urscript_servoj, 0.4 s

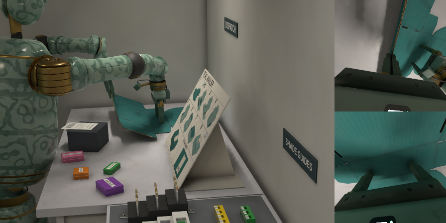R joints 100 1 -111 40 -101 90 -135, 642 -79 15, 2 -1 -100, 56 83 0, 100. L joints 101 26 -88 104 113 -101 -15, 504 54 116, 19 -12 -97, 80 -55 23, 3. Torso joints 270. Base. Camera -696 -1598 610, 65 71 -27, 73 -68 -3
servoj([1.7395, 0.0255, -1.9432, 0.6963, -1.7677, 1.5718, -2.3641]) # right
rq_move(23) # right
servoj([1.7672, 0.4602, -1.5280, 1.8218, 1.9722, -1.7542, -0.2579]) # left
rq_move(249) # left
set_torso([0.270])
set_base([0.000, 0.000, 0.0000])

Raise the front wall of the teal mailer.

servoj([1.7154, 0.0251, -1.9412, 0.6894, -1.7687, 1.5454, -2.3649]) # right
servoj([1.7786, 0.4636, -1.5336, 1.8198, 2.0102, -1.7699, -0.2569]) # left
rq_move(157) # left
set_base([0.000, 0.000, 0.0002])
